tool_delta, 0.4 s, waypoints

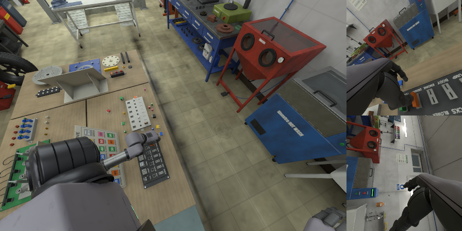R 507 494 -138, 95 30 -3, 19 -52 84, 96, tips 15 -12 123, 26 105 124, 5 106 125, -16 106 122, -40 102 103. L -136 840 246, 0 100 0, -83 0 -56, 20, tips 15 -22 124, 23 -71 126, 5 -43 74, -11 -40 66, -27 -38 59. Base. Camera 1763, 0 87 49, 100 0 0

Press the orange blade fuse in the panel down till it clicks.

R500500500t500500500r500500500 L501501507500500500501t500501500i500500500m500500499r500500500l500500500 B500500500
